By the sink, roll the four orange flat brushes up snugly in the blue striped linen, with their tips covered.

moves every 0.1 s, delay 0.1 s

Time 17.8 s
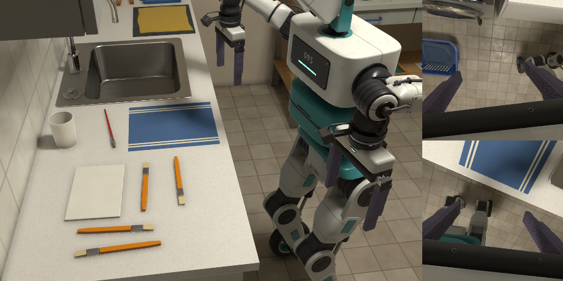C537 R516686583500600500463500593128e512631657 L574678424500600500464500593128e645621447

hold
B503500495
B511500482
B522499465
L496501500 B531499451
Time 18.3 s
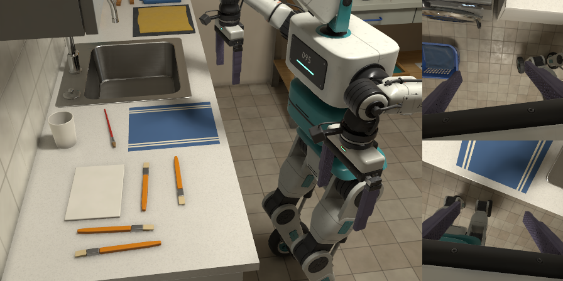C537 R514685585499600500467500594128e513631659 L566677424499600500467500594128e640621445

R498501501 B537498441
B540498437
B539498438
B535498444
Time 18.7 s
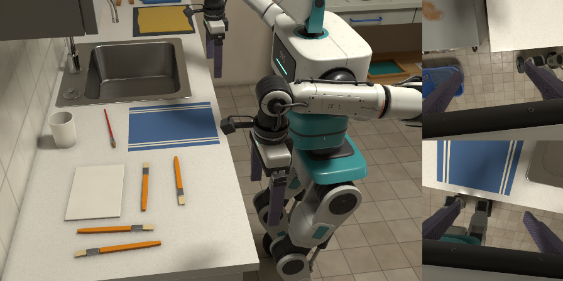C537 R502686598500600500485500599128e515631670 L523678430500600500485500599128e603621437

B527498455
B518499470
B507500487
R501499499 L503500499
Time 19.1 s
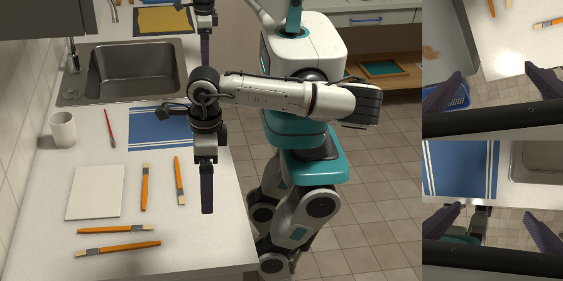C537 R496686608500600500497500600128e518631678 L496678438500600500497500600128e572621436

hold
hold
R499501500 L499500500
hold
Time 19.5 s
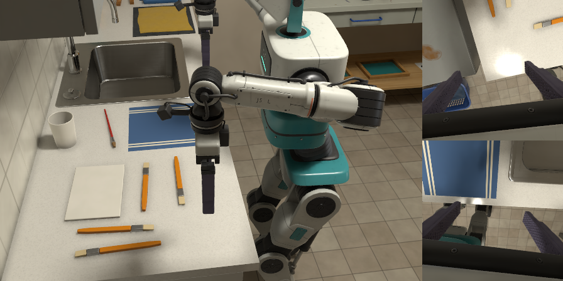C537 R496686607500600500497500600128e518631678 L498678438500600500497500600128e572621435

hold
hold
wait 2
L501500499
L502501497500499500500
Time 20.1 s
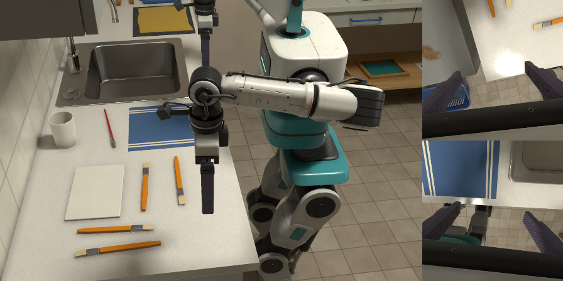C537 R496686607500600500497500600128e518631678 L498678437500600500497500600128e572621435

L503503496501497501500
L505504494502496501500
L507505493502496501500
L507506492502496501500
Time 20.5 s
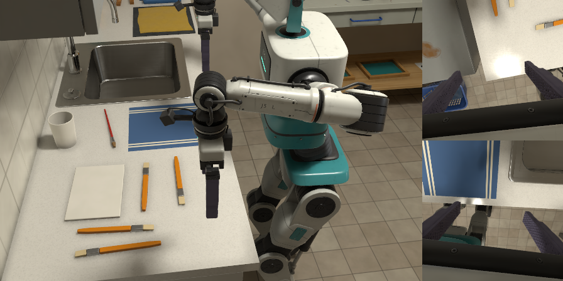C537 R496686607500600500497500600128e518631678 L500679435499600502493498600128e574623434

L507508491502495501500
L508510491503495500500
L508512492504495500500e508517494
L508514493504494501500e508520493
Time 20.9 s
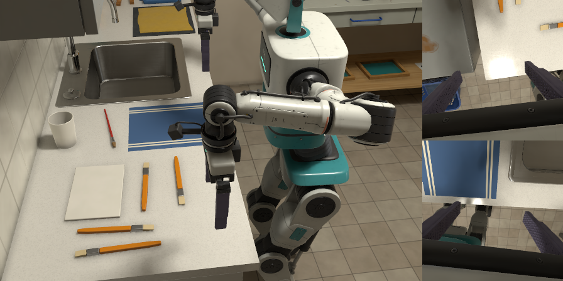C537 R496686607500600500497500600128e518631678 L503683431497600506485493599128e578628432

L506516495504494501500e508521493
L505517497505495500500e504522493
L503518499505496499500e502521494
L501519501505497500500e500523494
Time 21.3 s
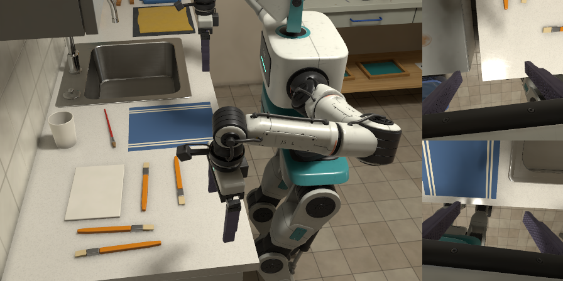C537 R496686607500600500497500600128e518631678 L505690429495599514477486596128e582638429

L498520504504498500500e498524494
L496519507504498499500e494524494
L493518509504499499500e492521495
L490517510503500499500e489521495
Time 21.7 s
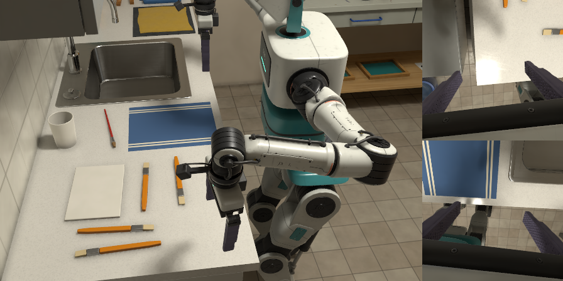C537 R496686607500600500497500600128e518631678 L504699432495598521474479594128e581648427

L489515512502501499500e487518496
L487512513501502499500e485515496
L487510512500503499500e483513497
L486507512499503499500e482509497
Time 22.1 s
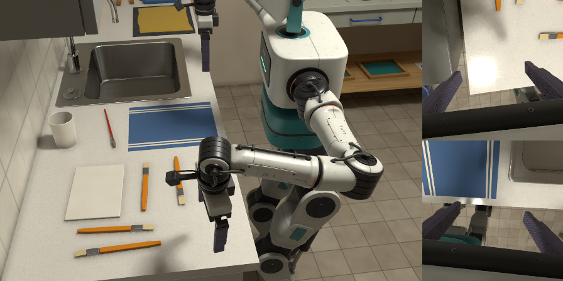C537 R496686607500600500497500600128e518631678 L499705437497597523476477594128e575656425

L486506511498503499500e482506499
L485503511498503499500
L486500509497503500500
L487498507495502500500e483500501
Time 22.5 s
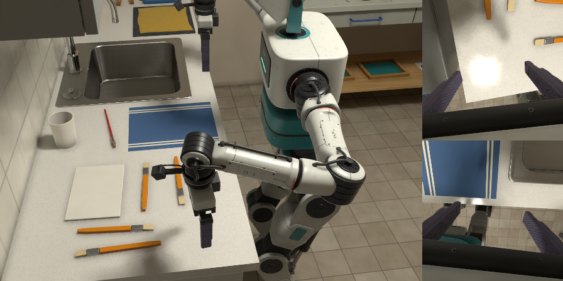C537 R496686607500600500497500600128e518631678 L492707442500598520480480596128e566659425

L488496506495502500500e483499501
Re501499500 L488496505495502500500e486492501
L490495502494502500500e488490503
L489491501493502500500e488487503
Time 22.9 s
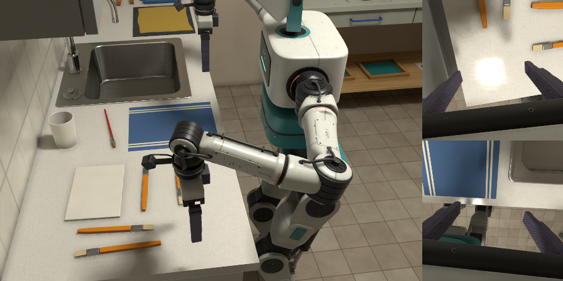C537 R496686607500600500497500600128e518631678 L488706444500599514482487598128e560659425

L490490500493501500500e489488502
L493492499494500500500e492491502
L496495498496501500500e494492502
L496495498497501501500
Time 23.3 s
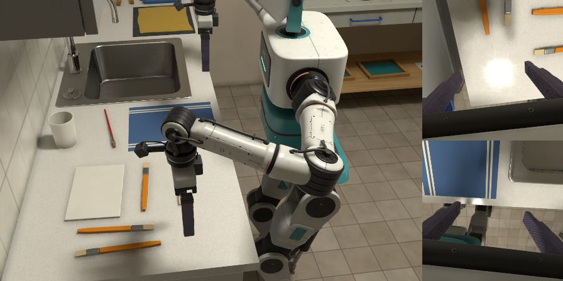C537 R496686607500600500497500600128e518631678 L484703444501600504484496599128e555654426

L496495499497500501500
L498497499497500500500
hold
hold
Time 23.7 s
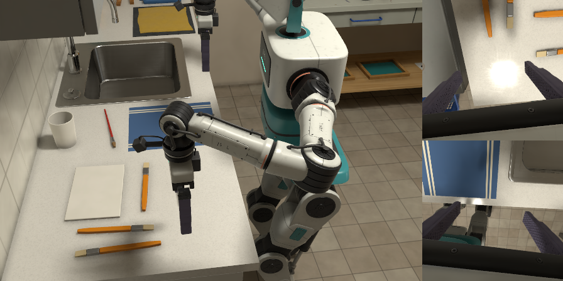C537 R496686607500600500497500600128e518631678 L483701444500600500485500599128e553652426

R495500510 L487503499500500500488
R489499522 L473506497500500500467
R484499532 L462509496e469486510
R481499538 L455510495500500500460
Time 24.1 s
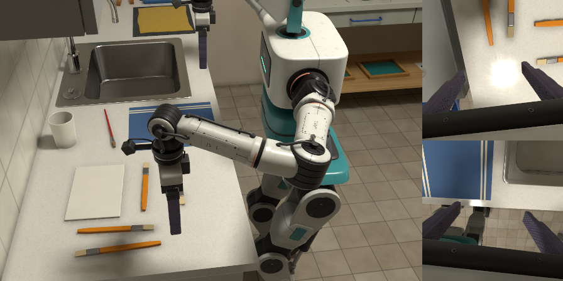C537 R493685613500600500497500600128e520633681 L475703443500600500485500599105e548651428

R480499540 L452510493
R480499540 L452512494500500501478
R480499539 L453515494
R481499537e511506508 L458518494499500501488
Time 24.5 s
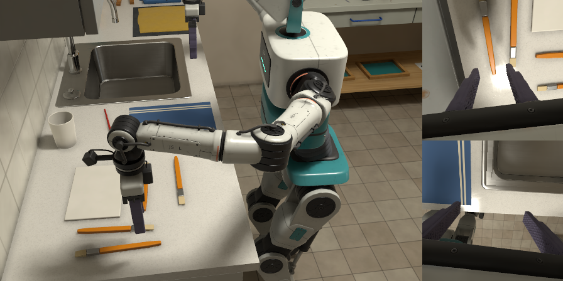C537 R484685631500600499497501600128e527640688 L454708440501600501485499599053e530646435

R486499529e509503506 L472521496
R491499519 L487521498
R496499509 L496513499
hold
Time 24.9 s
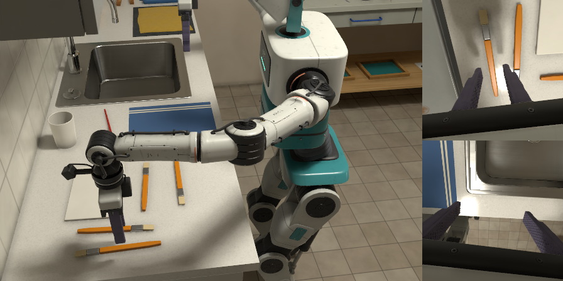C537 R479685642500600500497500600128e531642691 L444717439501600500484500599042e518649443

R500500500
hold
L500501499
L500508499
L500516499
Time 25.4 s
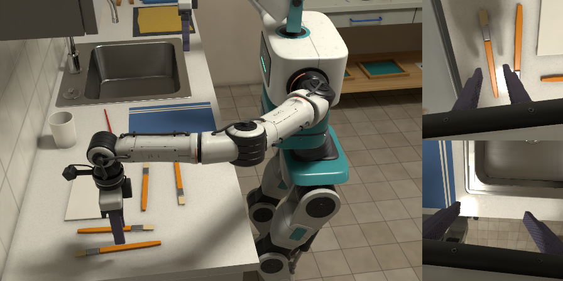C537 R479685643500600500497500600128e531642691 L444717439500600500485500599042e518649443

L500521499
L500522499500499501482
L500519499
R500500500 L500514499500500500500
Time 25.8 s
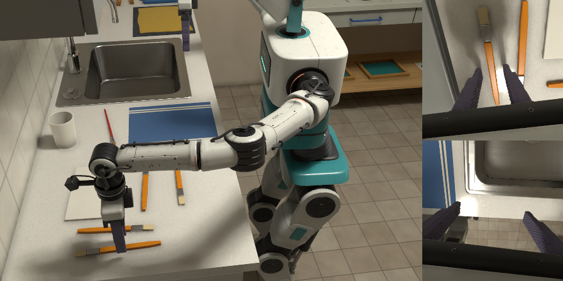C537 R479685643500600500497500600128e531642691 L444725439500600500484500599042e519653442

L500508500
hold
hold
L500500500500500500464
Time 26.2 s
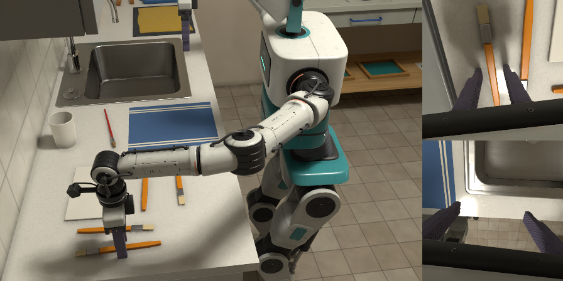C537 R479685643500600500497500600128e531642691 L444729439500600500484500599036e518655442

hold
hold
hold
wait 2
L500486501e500491501
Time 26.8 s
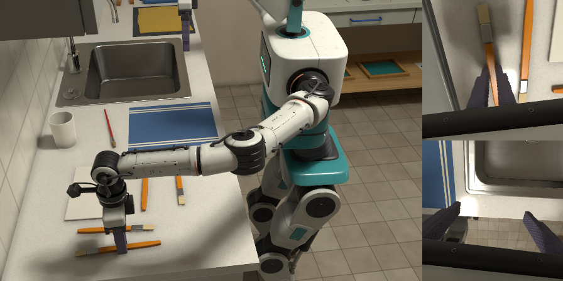C537 R479685643500600500497500600128e531642691 L444729439500600500484500599014e518655442

L501472504500501500500
L503466516500505500500
L506470529500510500500
L508482542500515499500
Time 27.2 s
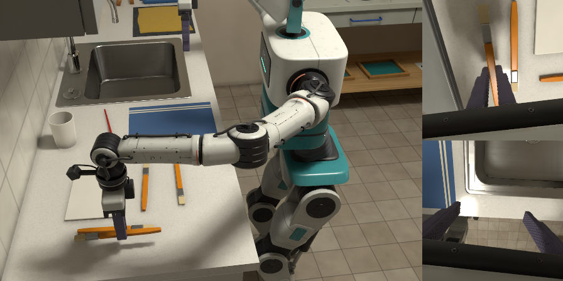C537 R479685643500600500497500600128e531643691 L445718444499600500489500599014e520650442

L509494548501517499500
L509499551501518500500e500494501
L510500551501518500500
L510500551501517499500
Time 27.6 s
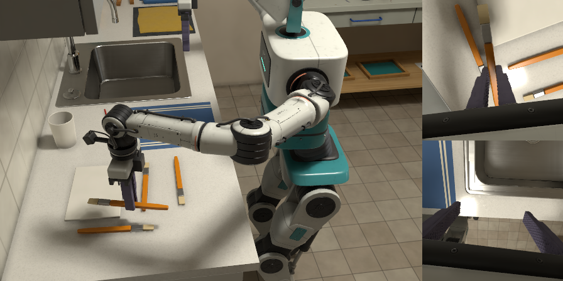C537 R479684643500600500497500600128e531642691 L449715465499600500516501599014e521647442

L509500552501517499500
L510501552500518500500e489494511
L510501551500518500500
L509499551501518500500
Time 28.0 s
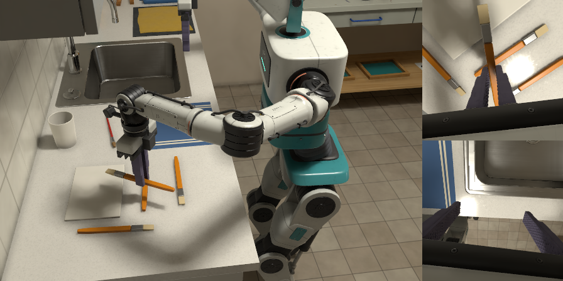C537 R479685643500600500497500600128e531642691 L453715488500600499542501591014e517645446

L509500551501518499500
L509500550501517499500
L510500551501517500500e482496523
L510500551500518500500e482494526
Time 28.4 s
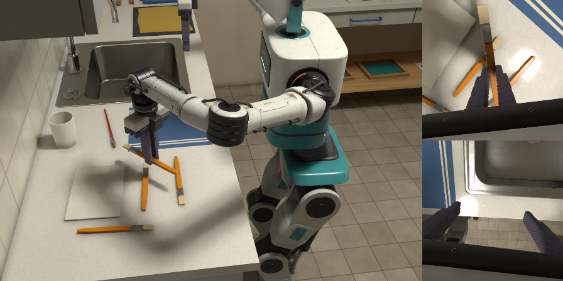C537 R479685643500600500497500600128e531642691 L458715511501600500565500576014e509644454

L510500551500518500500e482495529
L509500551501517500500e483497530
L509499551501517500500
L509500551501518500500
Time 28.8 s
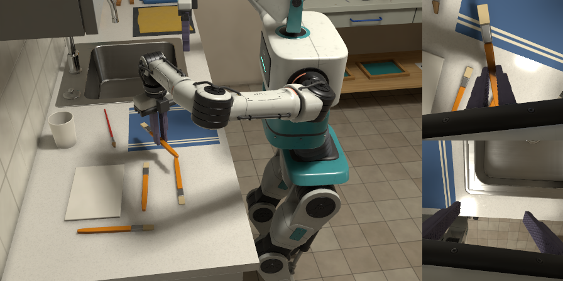C537 R479685643500600500497500600128e531642691 L462715533500600500583500555014e501642467

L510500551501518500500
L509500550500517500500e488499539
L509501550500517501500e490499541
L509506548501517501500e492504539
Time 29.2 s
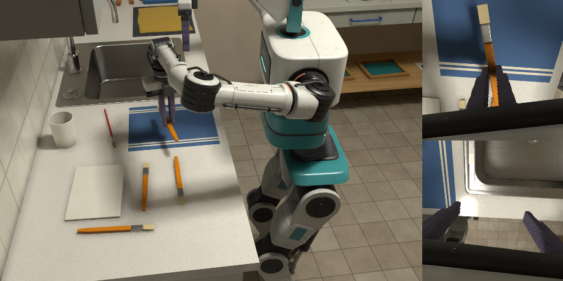C537 R479684643500600500497500600128e531642691 L467715556501600499595500530014e494642485

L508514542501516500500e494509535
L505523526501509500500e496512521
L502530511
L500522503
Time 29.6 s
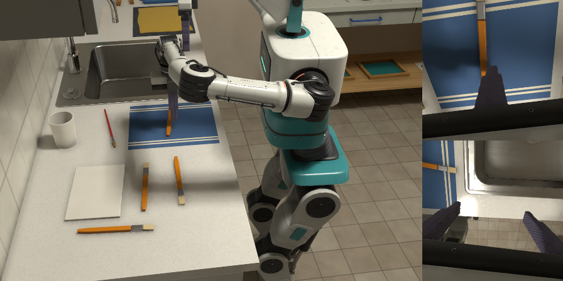C537 R479685643500600500497500600128e531642691 L470722571500600499599500512000e491646500

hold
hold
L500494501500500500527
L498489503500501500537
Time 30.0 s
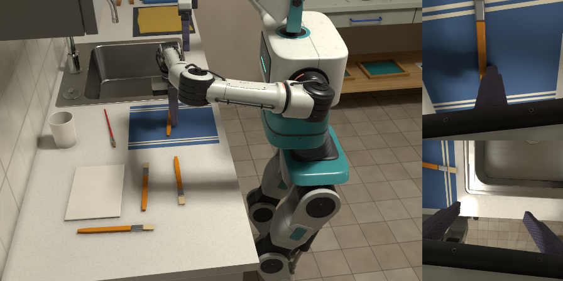C537 R479685643500600500497500600128e531642691 L470726572500600500599500513000e491649500

L494490510500504500500
L491495518500508500540
L490503520500509500525
L491509517500507501487
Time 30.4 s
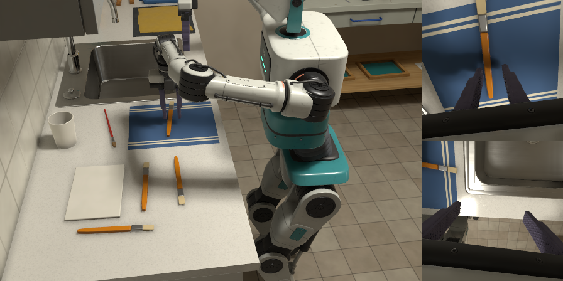C537 R479685643500600500497500600128e531642691 L467723577501600500600499504042e491648505

L494514510500504501500
L498515503
L500510500
hold
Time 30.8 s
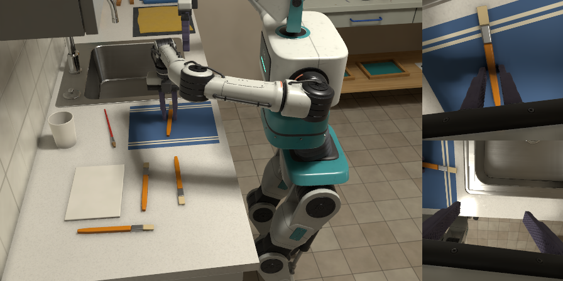C537 R479685643500600500497500600128e531642691 L465729581500600500600500499026e491652511

L500500500
L499500500500500500474
hold
hold
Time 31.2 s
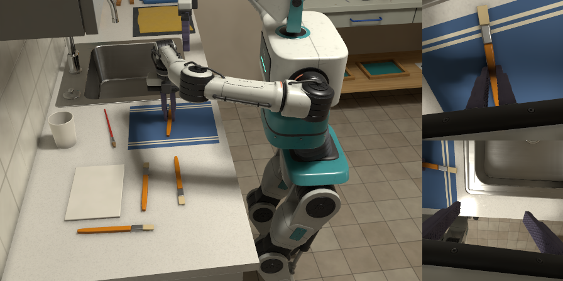C537 R479685643500600500497500600128e531642691 L465729581500600500600500499014e491653511

L501500500
hold
hold
hold
L501492498500499500500
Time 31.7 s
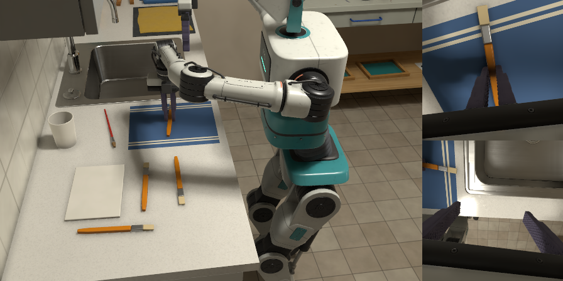C537 R479685643500600500497500600128e531642691 L465729581500600500600500499014e491653511

L503485496500498500500
L507488489500495500500e500489488
L511496483500493500500e500491480
L510503484500494499500e500496482
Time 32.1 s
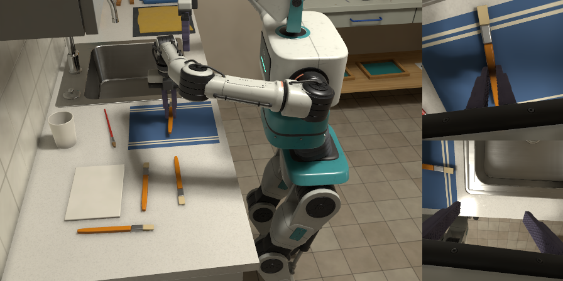C537 R479685643500600500497500600128e531642691 L466725579500600500600500503014e491649508

L507507489500495499500
L504510495
L502511499500499500510
L500507500500500500507
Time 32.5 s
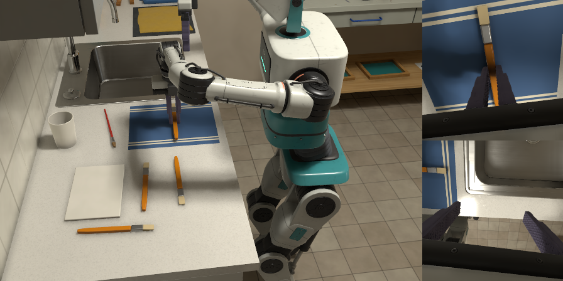C537 R479685643500600500497500600128e531642691 L470727573500600500599500511014e491649502

hold
L500500500
hold
hold
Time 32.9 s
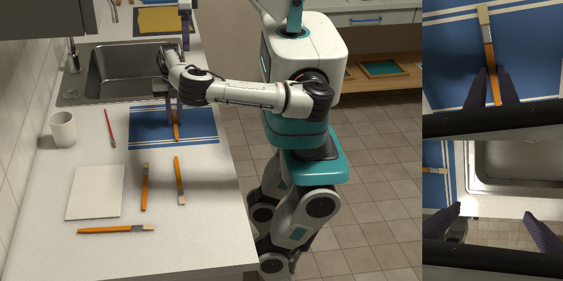C537 R479685643500600500497500600128e531642691 L470729574500600500599500511021e491650502

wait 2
L500484500
L499470497500499500503
L496467484500494500500
L492473468500488500505
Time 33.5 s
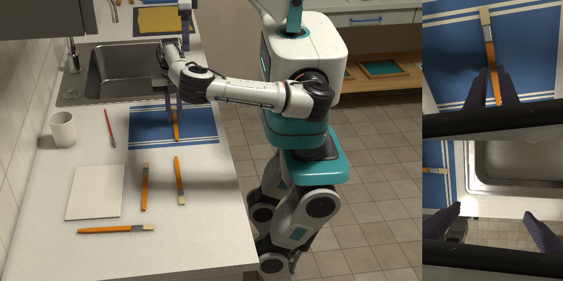C537 R479685643500600500497500600128e531642691 L470722573500600500599500511021e491647501

L488485456500484500500e507489462
L487496450500482499500e508495460
L486501448500481499500e510499459
L486501448499481500503e512500461
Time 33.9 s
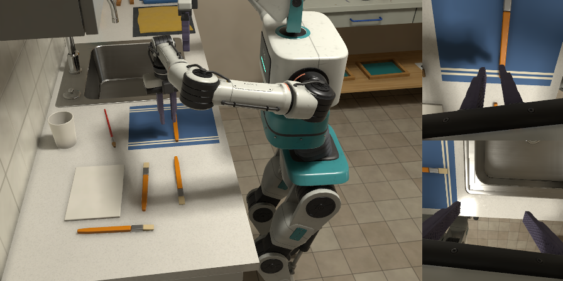C537 R479685643500600500497500600128e531642691 L465715555500600500594500534026e494643486

L486501448499481500500e513500465
L486501448500481499500e514501467
L486501447500481499500
L486501447499481500504
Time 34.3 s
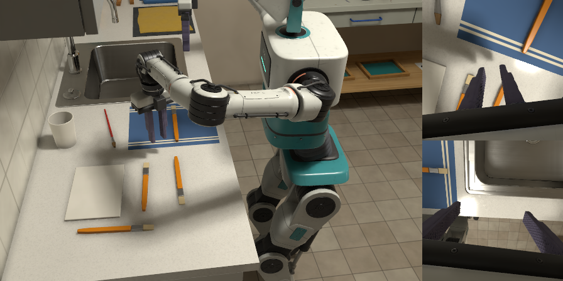C537 R479685643500600500497500600128e531642691 L458715532500600501580499560029e500643469

L486502448499481500500
L486502448499481500500
L486501448499481500500e515502480
L487501448499481500504e514500483
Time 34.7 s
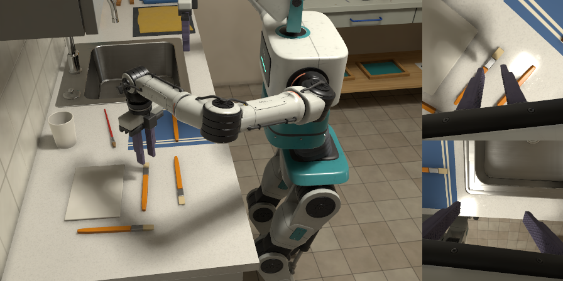C537 R479685643500600500497500600128e531642691 L452716508500600500559500581033e506645457

L486501448500481500500e512501486
L486501448500481500500
L486500448499481500500
L486501448499481500504
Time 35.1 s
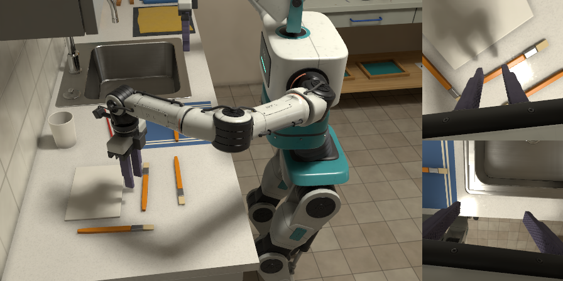C537 R479685643500600500497500600128e531643691 L445716485500600501532499595037e512646450

L486501449499481501500
L487501451499482501500e500501499
L489501460499486500500
L492500472499490500500
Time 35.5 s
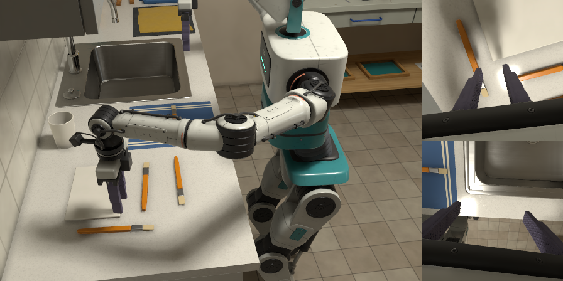C537 R479684643500600500497500600128e531642691 L439717462500600501504499600041e513648448

L496500487
L499500497499499501500
L500500500
L500500500500500500500
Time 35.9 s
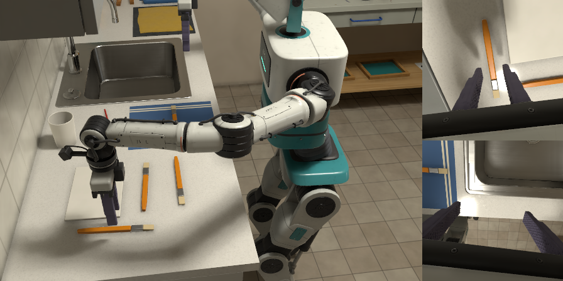C537 R479685643500600500497500600128e531642691 L437717455500600500494500600041e512649449

hold
hold
L500508500
L499516499
